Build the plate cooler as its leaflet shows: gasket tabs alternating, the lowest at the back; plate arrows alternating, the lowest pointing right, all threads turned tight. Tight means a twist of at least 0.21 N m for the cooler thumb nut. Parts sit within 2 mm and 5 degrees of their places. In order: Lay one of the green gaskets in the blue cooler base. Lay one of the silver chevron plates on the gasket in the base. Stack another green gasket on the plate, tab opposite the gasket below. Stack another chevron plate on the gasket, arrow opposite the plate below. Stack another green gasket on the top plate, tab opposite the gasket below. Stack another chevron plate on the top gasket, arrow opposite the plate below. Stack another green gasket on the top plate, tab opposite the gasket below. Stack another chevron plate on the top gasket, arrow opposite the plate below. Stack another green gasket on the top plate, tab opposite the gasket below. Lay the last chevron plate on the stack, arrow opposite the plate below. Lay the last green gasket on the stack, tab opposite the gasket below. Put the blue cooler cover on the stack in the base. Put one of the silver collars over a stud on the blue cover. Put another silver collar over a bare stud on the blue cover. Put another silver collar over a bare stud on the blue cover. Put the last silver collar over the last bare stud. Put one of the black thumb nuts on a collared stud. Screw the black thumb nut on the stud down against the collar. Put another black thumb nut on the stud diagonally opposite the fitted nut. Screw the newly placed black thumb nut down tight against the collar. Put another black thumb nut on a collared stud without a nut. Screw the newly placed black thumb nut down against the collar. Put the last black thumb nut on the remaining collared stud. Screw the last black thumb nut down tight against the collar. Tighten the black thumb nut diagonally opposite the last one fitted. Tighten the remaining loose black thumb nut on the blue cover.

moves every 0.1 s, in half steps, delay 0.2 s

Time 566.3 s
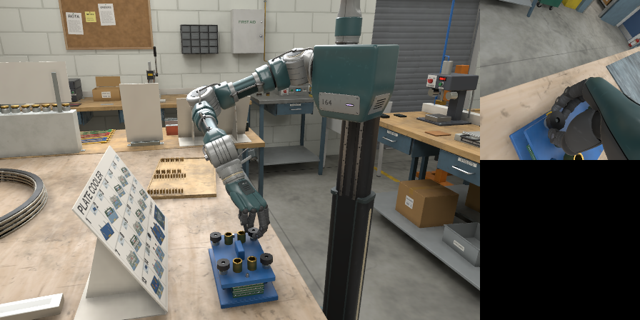C518 R510614448498600501570502429020t514530624i524566626m506564625r490541557l479541551e474545539

R501496501499542501500
R501496501499558499500e503512530
R503496500499540499500
R503496500
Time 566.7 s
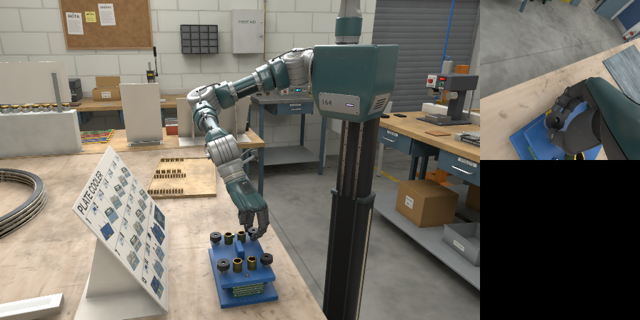C518 R510614448497600501561502421020t516530624i524567626m506564625r490543556l478542551e473545541

Rt502515496m500494498
hold
R504496502500510500500e504512507
R504498502500542500500e522550526
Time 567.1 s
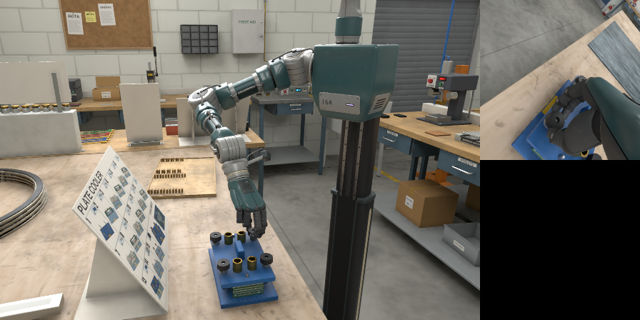C518 R510614448497600501546502411020t516530624i524567626m506564625r490543556l478542551e474547544

R503498503500572500500e537576534
R503498503497586500500t502513496i498490498m500496498
R503498503497586500500t502509498i499493499m500497499
R501498501499576501500t501502499i500498499m500499499
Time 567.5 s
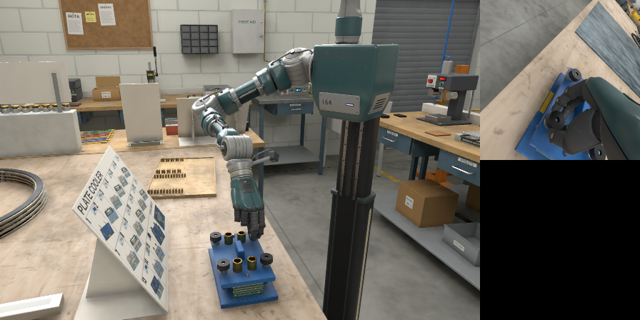C518 R510614449497600501521502402020t515530624i524567626m506564625r490543556l478542551e478555548

R501500501500554500500t500499500i500500499m500500499
R503500500500504500500t500498500i500501499m500501500
R501498501501456501500t500499500i500502500m500501500
R500498500503424503500t501498500i500503500m500502500
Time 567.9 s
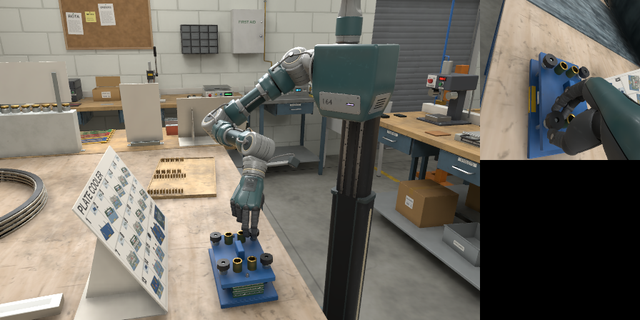C518 R511614449498600500470500405023t515528624i524567626m506565625r490543556l478542551e485566548

R503500497501408501500t500497500i500503500m500504500e455426493
R506500497501406499500i499502500m500503500
R503498497501410499500
R503498497500412500500t500499500i500499500r500498503l500500502
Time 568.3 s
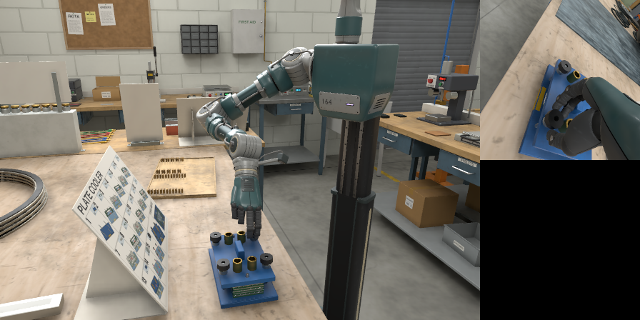C518 R510614449496600501514502401028t515526624i524571626m506568625r490543556l478542551e479557548

R503498497500412500500t500499500i500498500r500499503l500499503
R507500499501412499500t500502500r500497510l501497508
R507498499501418499500t500505500m500496501l501498507
R506498500500428500500r500499506
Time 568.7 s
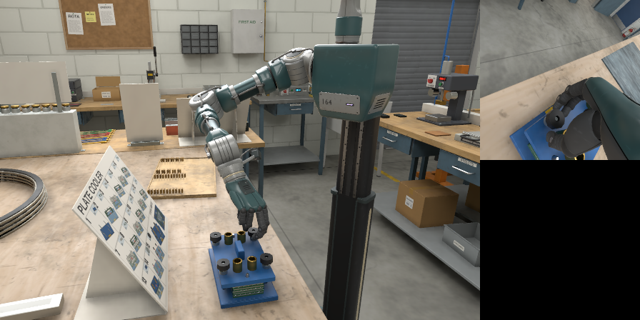C518 R510614449496600501570503429031t515525624i524571626m506569625r490542558l478541553e475549541

R503498500500474500500t500504500m500496500
R503500500500530500500t500508498i500494499m500497498r500500499e494494522
R501500501500564500500t501520493i499489497m500492496r500500497l500500497
R503498503499570499500t502525490i499487496m500490495
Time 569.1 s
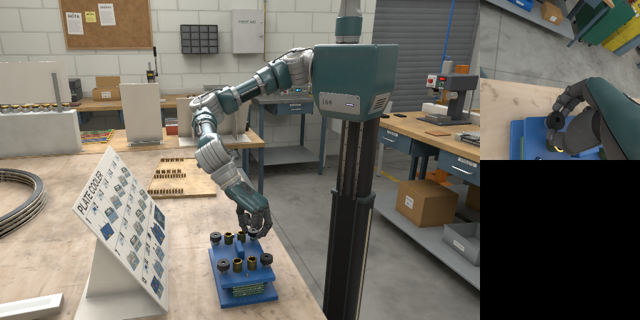C518 R510614448497600500593503462025t516528625i524570626m506566626r490540566l479539560e476549534

R503498500499550499500t504525490i498487496m499488495r500500497l501500497
Rt504526489i498486496m499486494r500500497l501501497
R504496499499506501500t505526490r500500497
Rt504518494i498490498m500491497r500500497l500500498
